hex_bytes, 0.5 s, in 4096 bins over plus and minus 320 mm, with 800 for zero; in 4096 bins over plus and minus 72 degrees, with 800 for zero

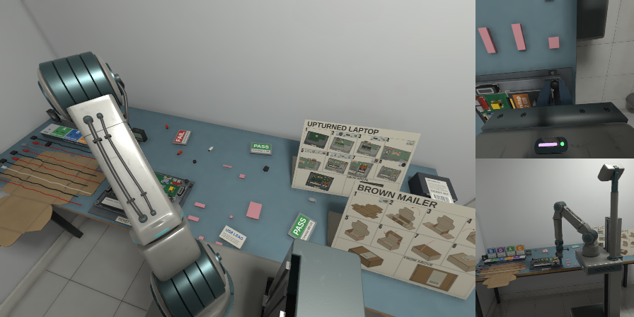R -281 771 365, 0 100 0, -30 0 -95, 16. Base. Head -74 49. Camera 814, 0 75 66, 100 0 0

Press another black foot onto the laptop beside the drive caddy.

8057FF83B800800800FFF800800800800800
